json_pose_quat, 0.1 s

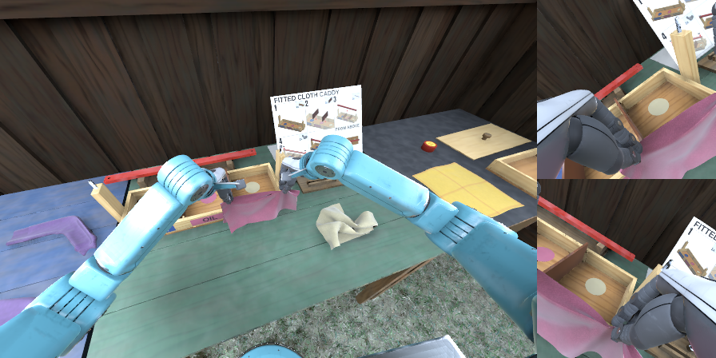R 520 -127 945, -1 20 -98, 100 6 0, 0, tips 14 40 125, 22 53 126, 3 51 125. L 510 40 945, 1 -21 -98, -100 -5 0, 0, tips 13 -39 124, 21 -43 123, 4 -51 125. Base. Head -10 45. Camera 145 -14 1374, 69 -12 -71, -17 -99 0
{"right": {"position": [0.520, -0.127, 0.945], "rotation": [0.074, -0.682, -0.724, -0.070], "gripper": 0.000, "thumb": [0.014, 0.040, 0.125], "index": [0.022, 0.053, 0.126], "middle": [0.003, 0.051, 0.125]}, "left": {"position": [0.510, 0.040, 0.945], "rotation": [0.071, 0.722, -0.684, 0.075], "gripper": 0.000, "thumb": [0.013, -0.039, 0.124], "index": [0.021, -0.043, 0.123], "middle": [0.004, -0.051, 0.125]}, "base": [0.000, 0.000, 0.000], "head": [-0.170, 0.789]}

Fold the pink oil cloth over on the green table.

{"right": {"position": [0.520, -0.128, 0.944], "thumb": [0.017, 0.057, 0.119], "index": [0.020, 0.041, 0.121], "middle": [0.004, 0.047, 0.123]}, "left": {"position": [0.510, 0.040, 0.944], "thumb": [0.016, -0.053, 0.119], "index": [0.020, -0.040, 0.121], "middle": [0.004, -0.048, 0.123]}, "head": [-0.169, 0.790]}
